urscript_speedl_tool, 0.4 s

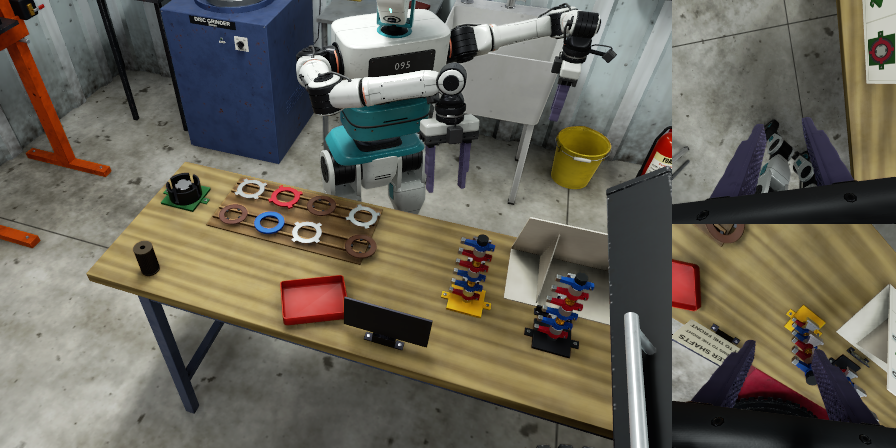R 271 848 1003, 5 97 -26, 98 0 19, 70. L 636 848 1330, 0 100 0, -36 0 -93, 45. Base. Camera 1186, 0 70 71, 100 0 0

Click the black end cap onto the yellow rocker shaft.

halt
